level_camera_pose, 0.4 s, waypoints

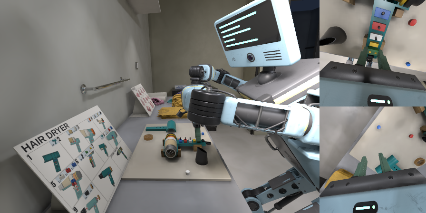R 220 242 993, -1 100 0, -63 -1 -78, 35. L 175 351 752, 6 100 -3, 8 3 100, 29. Base. Camera 424, -1 23 97, 100 5 0
R555561498499600500437499422035 L544588438506600497508503600029 B500500500

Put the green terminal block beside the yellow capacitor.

R555561498500600499438499422035 L544589438505600497508502600024
